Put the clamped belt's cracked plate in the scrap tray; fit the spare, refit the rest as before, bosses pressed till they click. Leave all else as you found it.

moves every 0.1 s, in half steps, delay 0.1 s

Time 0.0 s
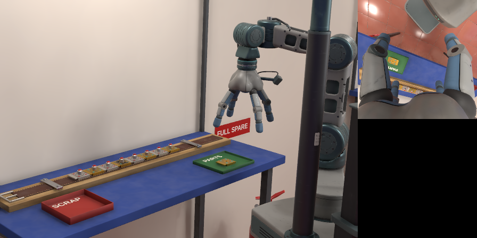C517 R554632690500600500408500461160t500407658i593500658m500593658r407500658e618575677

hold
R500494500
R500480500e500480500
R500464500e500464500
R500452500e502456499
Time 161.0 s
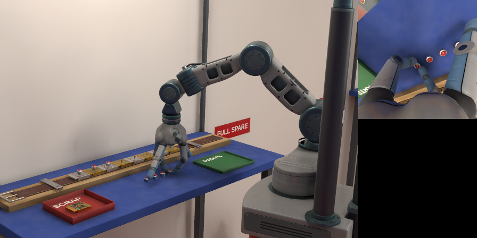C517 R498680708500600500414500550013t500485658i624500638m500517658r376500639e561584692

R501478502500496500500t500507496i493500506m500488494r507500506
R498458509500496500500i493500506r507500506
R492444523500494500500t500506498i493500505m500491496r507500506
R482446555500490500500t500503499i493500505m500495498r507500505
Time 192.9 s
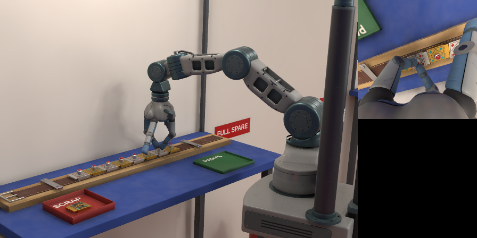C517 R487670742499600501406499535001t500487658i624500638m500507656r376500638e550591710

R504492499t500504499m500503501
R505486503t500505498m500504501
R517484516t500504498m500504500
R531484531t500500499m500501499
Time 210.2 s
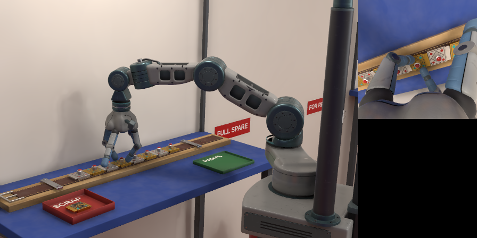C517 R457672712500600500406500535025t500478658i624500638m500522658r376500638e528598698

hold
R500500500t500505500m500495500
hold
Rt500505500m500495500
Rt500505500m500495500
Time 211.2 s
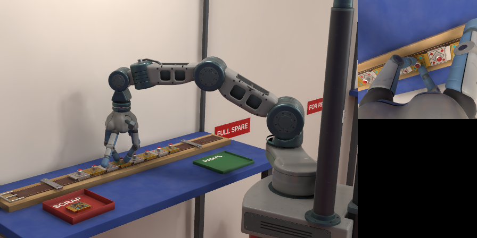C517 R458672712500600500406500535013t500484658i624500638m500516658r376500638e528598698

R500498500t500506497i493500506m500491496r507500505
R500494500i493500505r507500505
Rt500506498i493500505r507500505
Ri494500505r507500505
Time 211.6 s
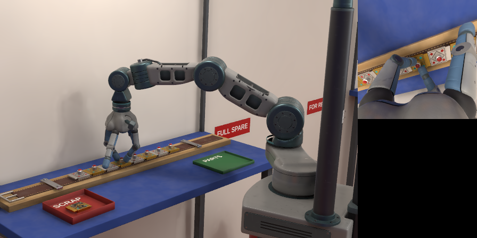C517 R458672712500600500406500535011t500485657i616500645m500516658r384500645e528598698

Ri493500505r506500504
Rr507500504
Ri499500501r506500504
Ri499500500r505500503
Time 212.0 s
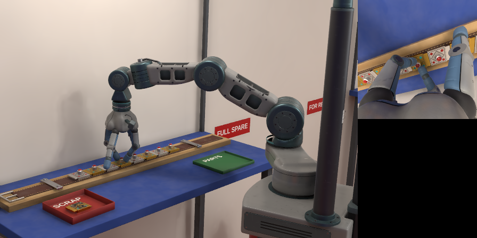C517 R458672712500600500406500535011t500485658i609500650m500516658r392500650e528598698

hold
Ri500500499r502500501
R500496500t500504498i499500501m500493497
R500486500t500502499i500500501m500498499r499500500
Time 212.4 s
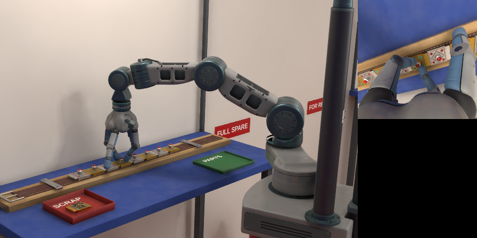C517 R458672712500600500406500535011t500485658i608500650m500515658r397500653e528598698

R500472500t500499500m500501500
R502458499500496500500t500495501m500505501
R508444498500490500500t500484501i506500496m500516501r490500494
R533436493500484500500t500475500i510500492m500526500r487500491
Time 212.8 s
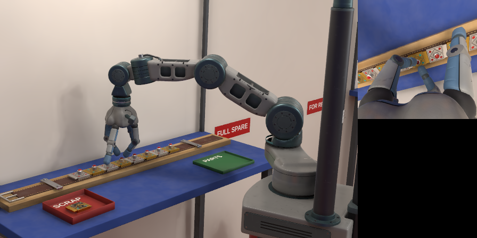C517 R457666712500600500406500534012t500484658i608500651m500516658r396500653e528595698

R562436485500480500500t500469499i509500493m500534499r485500489
R584442481499478498500t500469499m500532499r491500493e582458489
R590448479499478498500i507500494r493500494
R590454479499478498500t500490500i507500494r496500496
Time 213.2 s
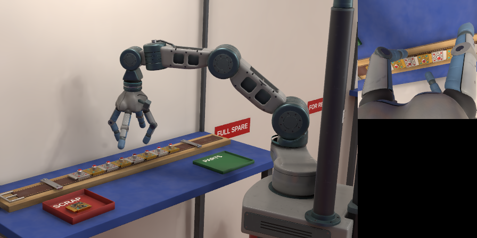C517 R469653709500600500402500520079t500450658i617500644m500549658r381500642e540587696

R586456480499478498500r497500497
R570464484499482498500r498500498
R554474487499486498500
R537482490499490498500i501500499
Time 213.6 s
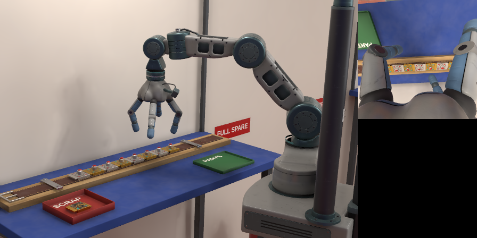C517 R486644706500600501400499505100t500440658i623500639m500559657r377500639e557578692

R523488494
R512494499498498499500
hold
R500500500500500500500
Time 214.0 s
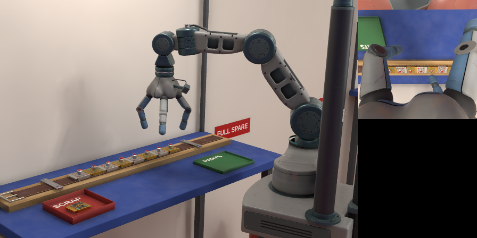C517 R492641704500600500400500501100t500440658i624500638m500559657r376500638e563575691

hold
R500500500
hold
hold
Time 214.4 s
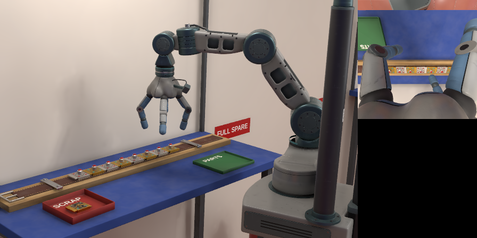C517 R492641704500600500400500500100t500440658i624500638m500559657r376500638e563575691

hold
hold
hold
hold
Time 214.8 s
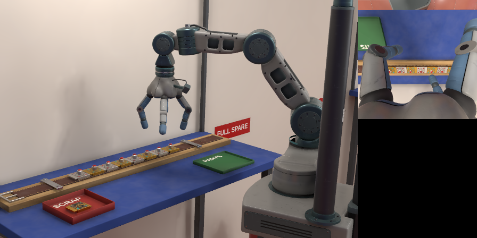C517 R492641704500600500400500501100t500440658i624500638m500559657r376500638e563575691

hold
hold
hold
hold
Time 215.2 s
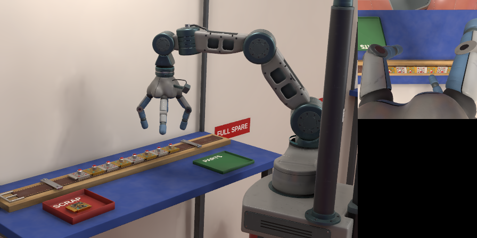C517 R492641704500600500400500501100t500440658i624500638m500559657r376500638e563575691

done
